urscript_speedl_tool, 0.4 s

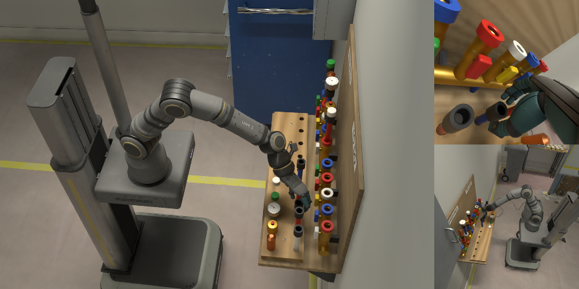R 163 1247 827, 4 100 -5, 57 -6 -82, 40, tips 13 13 105, 20 66 106, 5 66 105. Base. Camera 1348, -5 76 65, 100 7 0

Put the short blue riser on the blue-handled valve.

speedl(in_tool([0.000, 0.001, 0.009, 0.00, 0.00, 0.00]), a=5)
rq_move(174)
set_thumb([0.000, 0.008, 0.000])
set_index([0.000, -0.016, 0.000])
set_middle([0.000, -0.013, 0.000])
set_base([0.000, 0.000, 0.000])
